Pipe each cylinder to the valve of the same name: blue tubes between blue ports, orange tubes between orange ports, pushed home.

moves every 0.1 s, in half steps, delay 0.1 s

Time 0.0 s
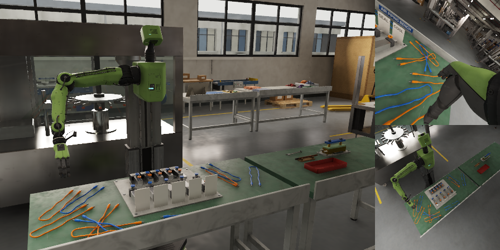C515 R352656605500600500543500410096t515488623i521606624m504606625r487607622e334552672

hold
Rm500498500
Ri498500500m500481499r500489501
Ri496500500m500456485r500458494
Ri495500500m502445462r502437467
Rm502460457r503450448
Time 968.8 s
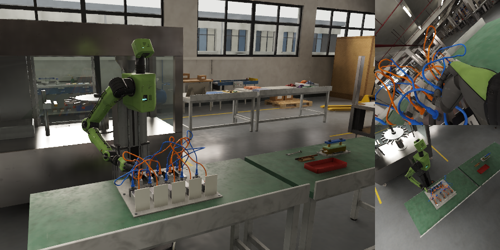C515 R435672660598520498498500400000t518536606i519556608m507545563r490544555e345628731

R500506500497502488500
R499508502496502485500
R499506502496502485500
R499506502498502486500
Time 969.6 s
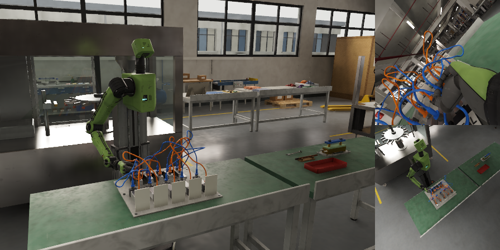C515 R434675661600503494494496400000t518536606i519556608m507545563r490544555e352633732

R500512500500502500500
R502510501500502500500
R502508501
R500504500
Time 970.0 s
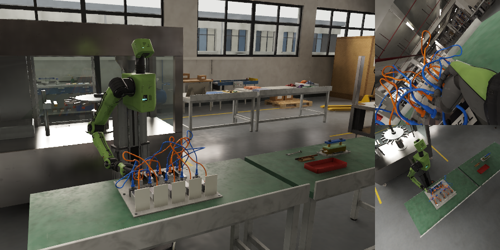C515 R434677661600503493493496400000t518536606i519556608m507545563r490544555e354634733

Rt502516490i504483489
Rt502519488i504481487
Rt502522485i505478484
Rt503524483i506476481
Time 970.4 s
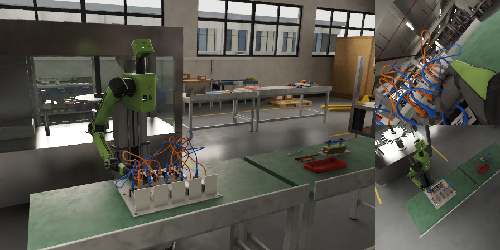C515 R434677661600503493493496400000t519536606i519556608m507545563r490544555e354634733

Rt503527481i506474479
Rt504528479i507473477
R500504500
R500506500
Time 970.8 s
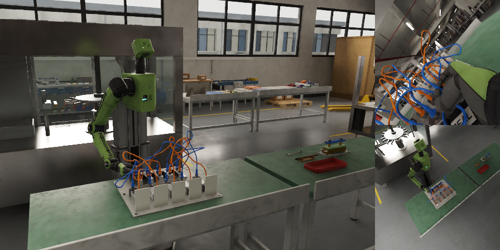C515 R434677661600503493493496400000t519537606i519556608m507545563r490544555e354634733

R500510500500502500500
R499512502
R499512502
R497512501
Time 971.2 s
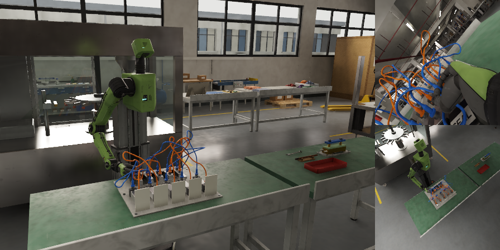C515 R435678661600503492492496400000t520537606i519556608m507545563r490544555e355635733

hold
hold
hold
hold
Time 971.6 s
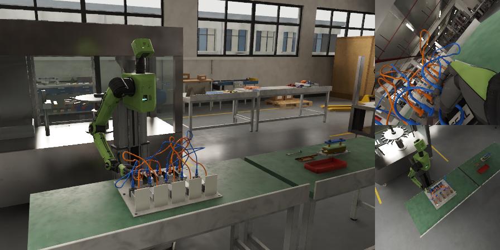C515 R435679661600503492492496400000t520538606i518556608m507545563r490544555e355635733

hold
hold
R499510502502502501500
R497514503
R497518503
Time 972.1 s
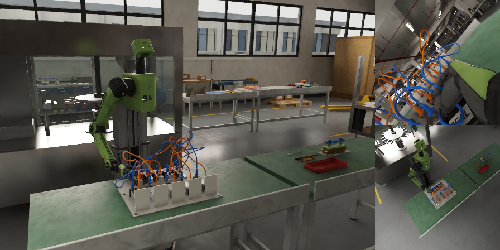C515 R435679661600502491491496400000t520538605i519557608m507545563r490544555e356635733

R495520502
R495520502
hold
hold
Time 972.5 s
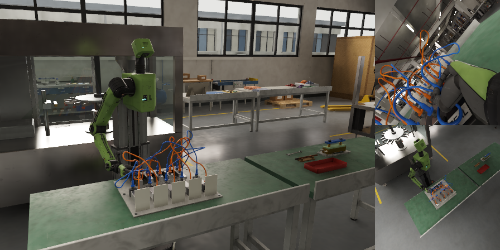C515 R435679661600502491491495401000t522538605i519557608m507545563r490544555e357635733

hold
hold
R497510503500500500500
R497506503497500497500
R499504502
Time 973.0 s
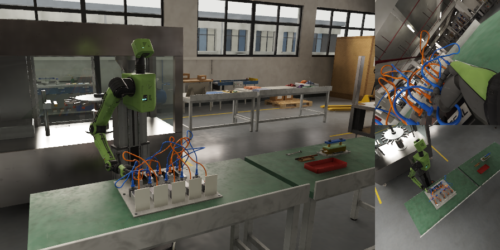C515 R434679661600502491491494401000t522538605i518557608m507545563r490544555e357635733

R499502502
R499500502
hold
hold
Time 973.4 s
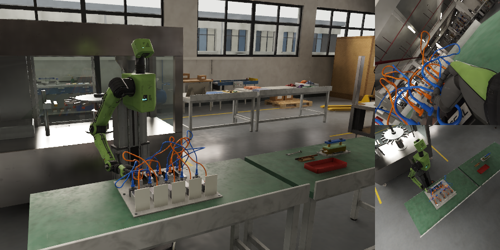C515 R434679661600501491491494401000t521538605i518557608m507545563r490544555e357636733

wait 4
Rt501524482i507474480m500500501r500499501
Rt499513491i504485490m500499505r500498504
Rt497499500i500500498m500499509r500496507
Rt496493502i499506499m499501508r500499506
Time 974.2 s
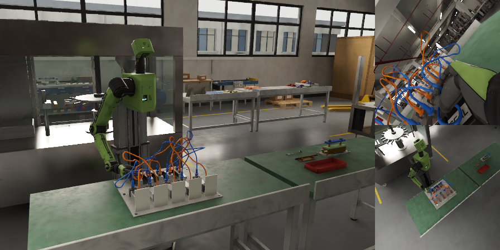C515 R434679661600501491491494401000t521538606i518557608m507544566r490542558e357636733

Rt496492503i499506500m499500507r500499506
Rt497492502i499505500r500500505
Rt499496499m500500501
Rt500500499i501500500m500500501r500500501
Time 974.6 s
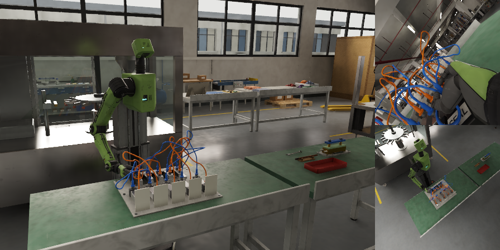C515 R434679661600501491491494401010t517529607i518564608m506544574r490540566e357636733

R500498500501500503500t501502499i500499500
R500494500501498507500
R500492500502498510500
R498494499504498511500
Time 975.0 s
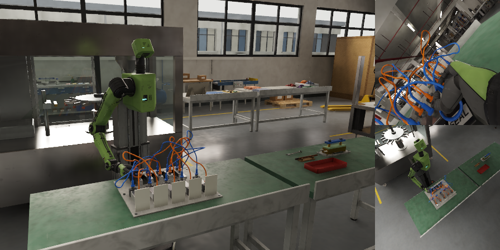C515 R434678661600505492492495400008t517531606i518564608m506544575r490540566e355634733

R498494499504498511500
R500492500504498511500
R500492500504498511500
R498492499505498509500
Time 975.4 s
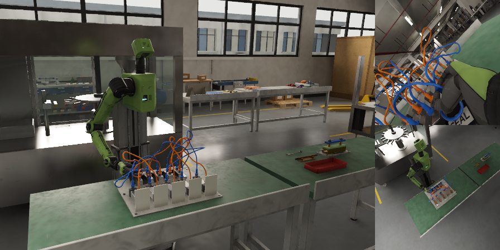C515 R434677661599513494494497400008t518531606i518564608m506544575r490540566e351632733

R498494499503498508500
R500494500502498510500
R500494500503498508500
hold
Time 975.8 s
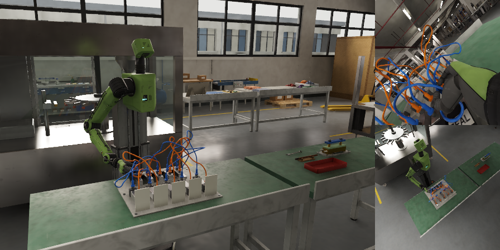C515 R434676661598520496496500400008t518531606i518564608m506544575r490540566e347629732

R500500500
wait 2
R501502498t500504500i501495500
R499502497
Ri501495500
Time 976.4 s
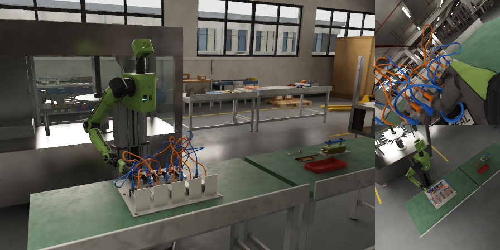C515 R434676661598520496496500400005t518533607i518561608m506544575r490540566e347629732

Rt500502500i500495500
Ri500495500
Rt500502500i500497500
Rt500503498i501495497m500500499
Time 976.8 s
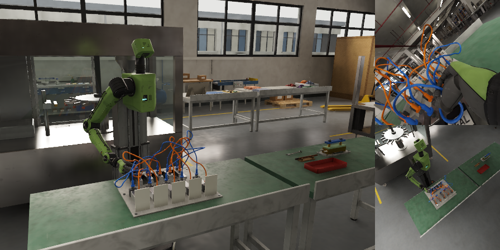C515 R434676661598520496496500400000t518535607i518557609m506544575r490540566e347629732

Rt502515490i504484489m500500497r500500498
Rt504525482i506475480r500500497
Rt504527479i507474477m500500497r500500497
Ri507475478m500500497r500500497
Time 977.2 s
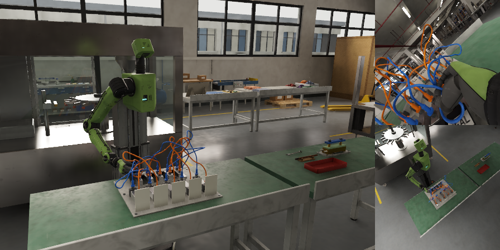C515 R434676661598520496496500400000t518537605i519554607m506544572r490540564e347629732

Rm500500497r500500497
Rt504526480i507474478m500500497r500500497
Rm500500497r500500497
hold
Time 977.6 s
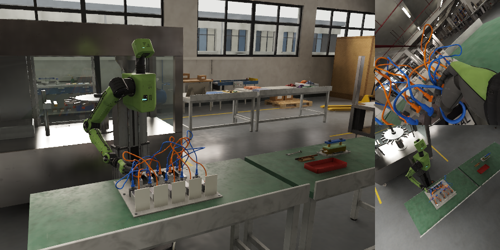C515 R434676661598520496496500400000t518539605i519555607m506544568r490540560e347629732

R500504500t504526480m500500497r500501497
R500508500499502502500
R499512502i507473478m500500497
R499516502502504501500m500501498r500501499
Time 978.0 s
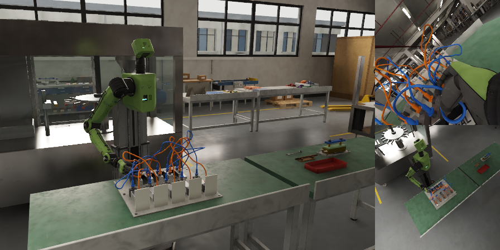C515 R434676661598520495495499400000t518539605i519555607m506544565r490541557e348630732

R497520501
R496524500
R494526499503502503500
R494526499503502503500
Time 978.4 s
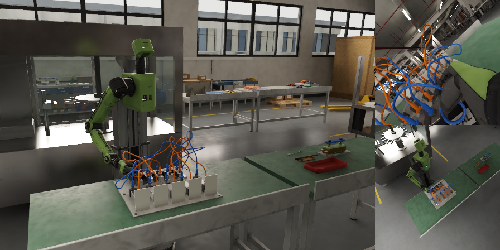C515 R435677661598519494494499400000t519539604i519555607m506545563r490542556e350631733

hold
hold
hold
hold
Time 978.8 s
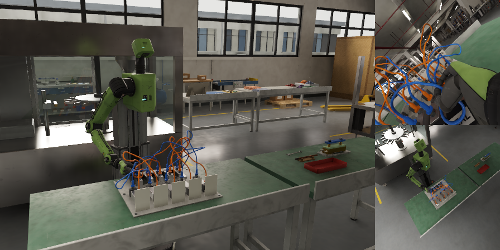C515 R435678661598520493493498400000t520539604i519555607m506545563r490542556e350631734

hold
R496512500503500503500
R498506499505500504500
R500504500
R500500500502500501500
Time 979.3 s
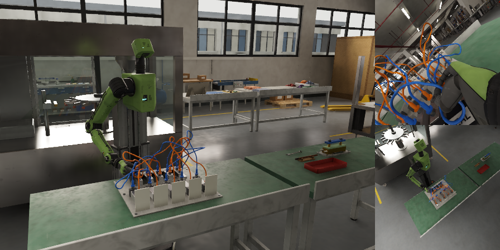C515 R435678661597522493493499400000t520539604i519555607m506545563r490542556e350631734

R501500498
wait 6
Rt502523483i506476481r500501500
Rt500511493i503488491m500499505r500499504
R500500500t499496501i500504499m500500507r500500507
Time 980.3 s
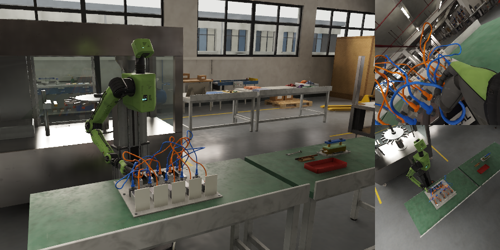C515 R435678661597522493493500400000t519539604i519555607m506545563r490542556e350631734

Rt498490503i498510500m500499509r500500507
Rt498488504i498511501r500499505
Rt499490502m500499504r500498504
Rt500497500i500502501m500500502
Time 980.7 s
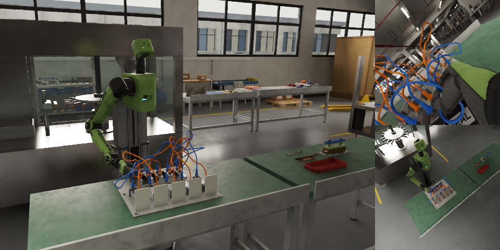C515 R435678661597522494493500400010t517529607i517565608m506543573r490541564e350630734

Rt500501499i500499500
R494494499500496500500
R478486501503490499500
R465472500502482496500
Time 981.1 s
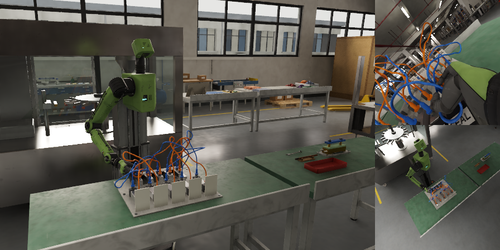C515 R434678661597522495494500400011t517528607i517565608m506543574r490540566e349630733

R461456500496474494500
R467446501492468492500
R476440500491466490500
R485442500492468488500
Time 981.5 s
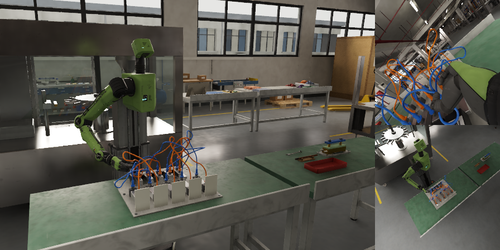C515 R426667662597518515516497401011t517528607i517565608m506543574r490540566e333618717

R491448500492472488500
R493458501493476490500
R496470500497484492500
R497480501498490495500
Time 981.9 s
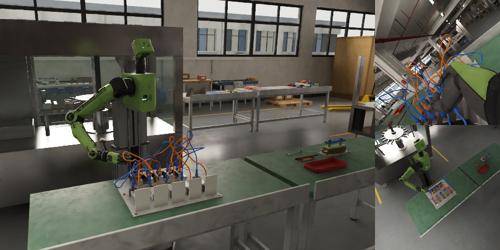C515 R424657663594512533534490406011t517528607i517565608m506543574r490540566e329612708

hold
hold
hold
R495492515500498491500t499491501i499508500
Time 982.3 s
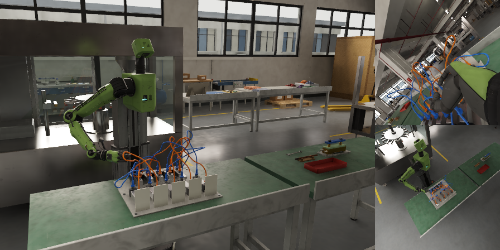C515 R424655663592511537538489408011t517528607i517565608m506543574r490540566e328611705

R489482535500496480500t498485504i498517505
R482474551500496471500t497484508i498517509
R474466563498496466500i499511507
R470462568495498463500
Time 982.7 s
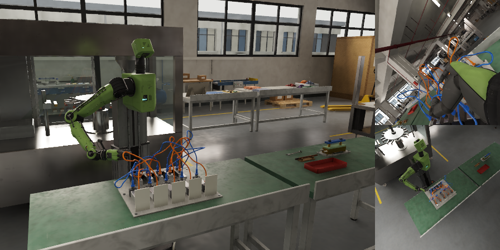C515 R421650671592496539538482409035t515513613i515583615m506543574r490540566e329612713

R468460567495500463500t500497501
R467458564495502463500
R466460561492504464500
R468464556490504467500
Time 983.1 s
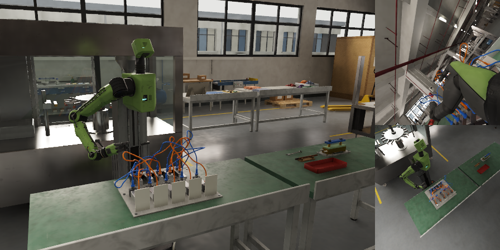C515 R414640686588472539529468410040t515509615i515584617m506543574r490540566e331613727

R474470548493504471500
R481476533495504478500
R486484522496504485500
R493492510
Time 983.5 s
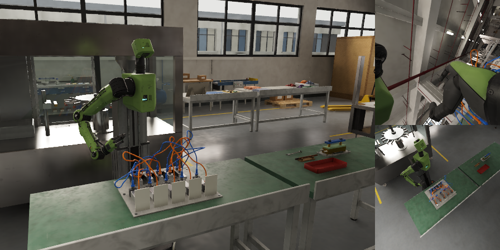C515 R409634695583459537520459411040t515509615i515584617m506543574r490540566e333614733

hold
hold
hold
R500500500
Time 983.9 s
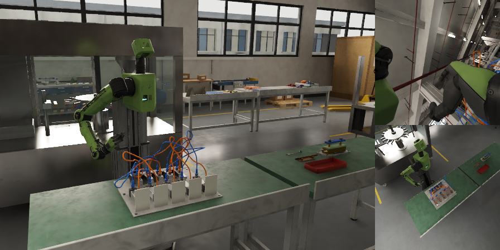C515 R408633696582456537518458411040t515509615i515584617m506543574r490540566e333614734

hold
hold
hold
hold
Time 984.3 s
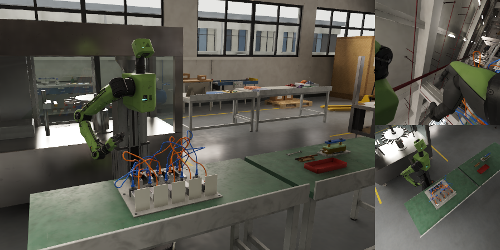C515 R408633697582456537518458411040t515509615i515584617m506543574r490540566e333614734

hold
hold
hold
hold
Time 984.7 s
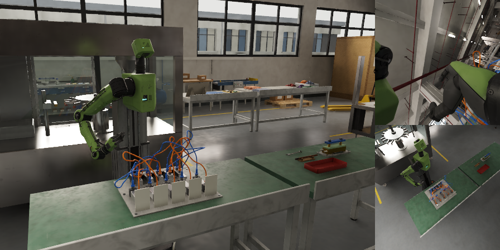C515 R408633697582456537518458411040t515509615i515584617m506543574r490540566e333614734

done
